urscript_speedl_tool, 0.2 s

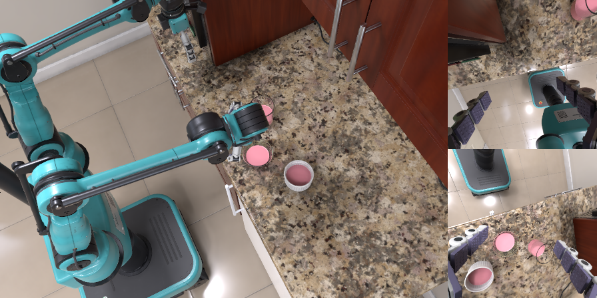R -90 1075 552, -25 91 34, 6 -33 94, 116. L -234 1063 861, 0 100 0, 43 0 -90, 116. Camera 2202, -9 90 43, 99 10 0

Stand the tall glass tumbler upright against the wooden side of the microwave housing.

speedl(in_tool([-0.086, 0.061, 0.052, -0.48, 0.48, 0.72]), a=5) # right
rq_move(0) # right
speedl(in_tool([0.000, 0.000, 0.000, 0.00, 0.00, 0.00]), a=5) # left
rq_move(0) # left
